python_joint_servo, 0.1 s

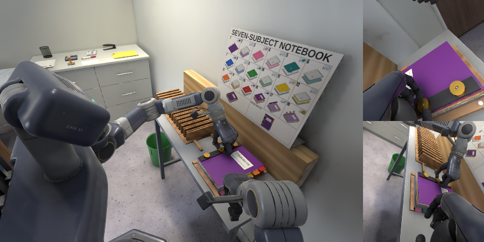R joints 53 83 -44 113 104 -98 0, 369 -147 115, 0 0 -100, 46 89 0, 19, tips 17 24 106, 17 70 108, 6 44 74, -10 41 66, -21 39 60. L joints 31 86 -66 74 104 -85 -41, 526 71 43, 0 0 -100, -9 100 0, 9, tips 21 -30 106, 18 -63 108, 7 -44 64, -10 -41 57, -21 -40 52. Torso joints 344. Base. Camera 133 -320 594, 37 71 -60, 88 -47 -1
right.servo_j([0.928, 1.453, -0.760, 1.979, 1.812, -1.711, 0.005])
right.gripper.move(0.019)
right.move_thumb(0.017, 0.024, 0.106)
right.move_index(0.017, 0.070, 0.108)
right.move_middle(0.006, 0.044, 0.074)
right.move_ring(-0.010, 0.041, 0.066)
right.move_little(-0.021, 0.039, 0.060)
left.servo_j([0.534, 1.505, -1.146, 1.283, 1.812, -1.478, -0.714])
left.gripper.move(0.009)
left.move_thumb(0.021, -0.030, 0.106)
left.move_index(0.018, -0.063, 0.108)
left.move_middle(0.007, -0.044, 0.064)
left.move_ring(-0.010, -0.041, 0.057)
left.move_little(-0.021, -0.040, 0.052)
torso.move(0.344)
base.move(0.000, 0.000, 0.000)

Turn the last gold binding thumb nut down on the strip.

right.servo_j([0.925, 1.463, -0.753, 1.972, 1.820, -1.715, 0.008])
right.gripper.move(0.018)
right.move_index(0.017, 0.071, 0.108)
left.servo_j([0.391, 1.553, -1.154, 1.018, 1.956, -1.712, -1.185])
left.gripper.move(0.000)
left.move_thumb(0.018, -0.043, 0.100)
left.move_index(0.021, -0.048, 0.099)
left.move_middle(0.007, -0.044, 0.063)
torso.move(0.340)
